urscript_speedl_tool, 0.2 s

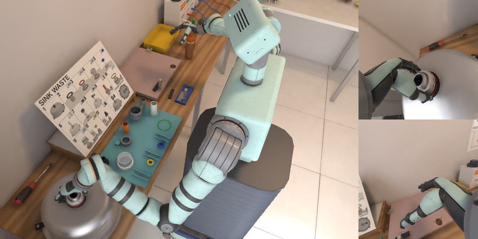R 35 781 1153, -72 58 -39, -48 0 88, 81, tips 13 -10 103, 18 89 104, 3 90 105. L -310 936 400, 0 100 1, 96 -1 29, 61, tips 13 -3 104, 20 -76 106, 5 -76 105. Base. Camera 1839, 5 77 63, 100 -6 0

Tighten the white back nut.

speedl(in_tool([-0.001, 0.001, -0.001, 0.00, 0.00, 0.00]), a=5) # right
rq_move(0) # right
set_thumb([0.000, 0.000, 0.000]) # right
set_index([0.000, 0.000, 0.000]) # right
set_middle([0.000, 0.000, 0.000]) # right
speedl(in_tool([0.000, -0.002, -0.002, 0.02, 0.01, -1.97]), a=5) # left
rq_move(60) # left
set_thumb([0.000, 0.000, 0.000]) # left
set_index([0.000, 0.000, 0.000]) # left
set_middle([0.000, 0.000, 0.000]) # left
set_base([0.000, 0.000, 0.00])
